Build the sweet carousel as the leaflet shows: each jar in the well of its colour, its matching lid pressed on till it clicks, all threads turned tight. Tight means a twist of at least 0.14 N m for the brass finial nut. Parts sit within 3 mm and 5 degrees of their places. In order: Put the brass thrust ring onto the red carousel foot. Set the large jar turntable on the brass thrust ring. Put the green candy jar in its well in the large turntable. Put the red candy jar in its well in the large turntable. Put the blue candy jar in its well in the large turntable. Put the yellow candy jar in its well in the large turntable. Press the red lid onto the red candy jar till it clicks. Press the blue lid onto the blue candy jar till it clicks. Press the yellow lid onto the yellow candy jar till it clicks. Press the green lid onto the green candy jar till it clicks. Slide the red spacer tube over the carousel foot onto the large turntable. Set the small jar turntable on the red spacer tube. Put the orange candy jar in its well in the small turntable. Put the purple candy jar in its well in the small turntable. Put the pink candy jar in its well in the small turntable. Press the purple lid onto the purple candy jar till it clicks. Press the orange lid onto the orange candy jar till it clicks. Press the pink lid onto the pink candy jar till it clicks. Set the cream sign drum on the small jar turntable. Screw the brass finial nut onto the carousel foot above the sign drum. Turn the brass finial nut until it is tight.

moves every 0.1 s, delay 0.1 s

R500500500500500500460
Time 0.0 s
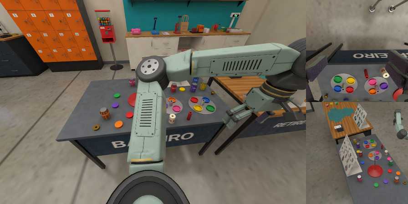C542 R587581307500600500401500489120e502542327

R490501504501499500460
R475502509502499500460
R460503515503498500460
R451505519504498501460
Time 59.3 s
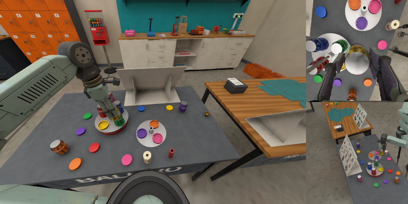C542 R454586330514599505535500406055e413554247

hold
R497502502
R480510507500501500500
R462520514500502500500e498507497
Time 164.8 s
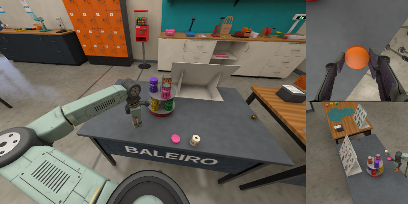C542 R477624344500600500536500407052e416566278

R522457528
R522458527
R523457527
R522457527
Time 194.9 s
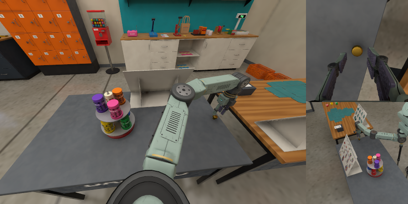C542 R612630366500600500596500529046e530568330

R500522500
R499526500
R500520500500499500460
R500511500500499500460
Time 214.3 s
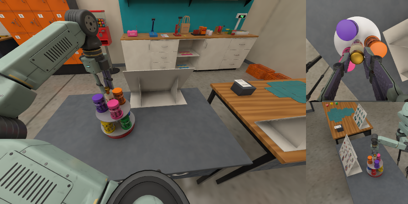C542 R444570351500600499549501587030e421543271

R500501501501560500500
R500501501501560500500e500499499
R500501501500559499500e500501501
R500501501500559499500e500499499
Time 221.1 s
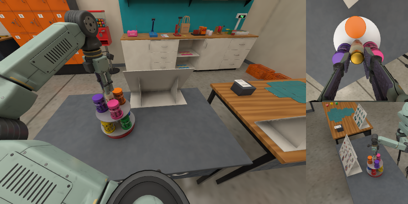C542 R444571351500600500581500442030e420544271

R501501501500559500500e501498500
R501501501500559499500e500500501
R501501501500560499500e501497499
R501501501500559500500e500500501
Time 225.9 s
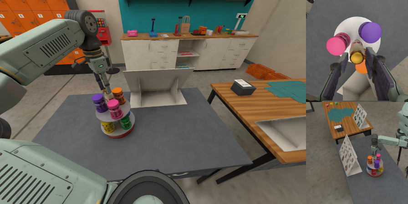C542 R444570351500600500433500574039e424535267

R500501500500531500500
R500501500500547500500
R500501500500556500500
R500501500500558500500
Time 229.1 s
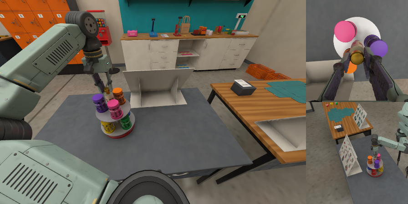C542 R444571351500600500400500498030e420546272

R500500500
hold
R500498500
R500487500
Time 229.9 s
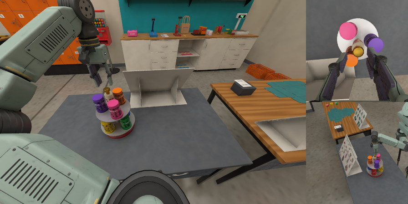C542 R446559351500600500400500500044e423541273

R536473493500500500540e515476501
R544485492500500500540e512483503
R547492491500500500540
R541496492500500500540
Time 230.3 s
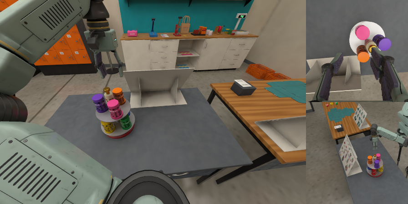C542 R461549348500600500400500500067e429530274

R531497494500500500540
R517499497500500499540
hold
hold
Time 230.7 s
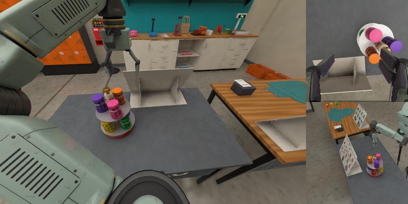C542 R471548346500600500400500500102e432527275

hold
hold
hold
hold
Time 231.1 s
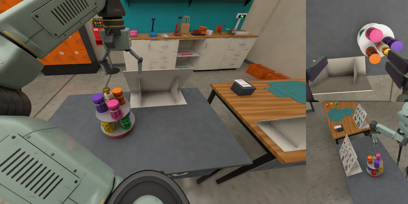C542 R471548346500600500400500500120e432528275

hold
hold
hold
hold
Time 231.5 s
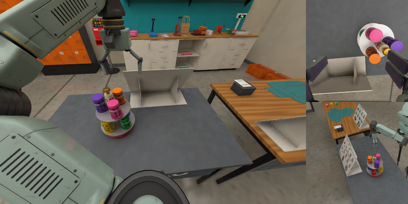C542 R471549346500600500400500500120e432528275

hold
hold
hold
hold
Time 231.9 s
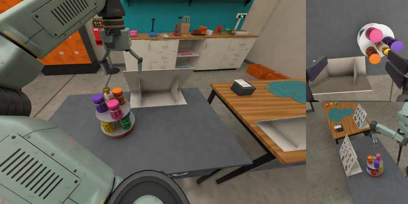C542 R471549346500600500400500500120e432528275

done
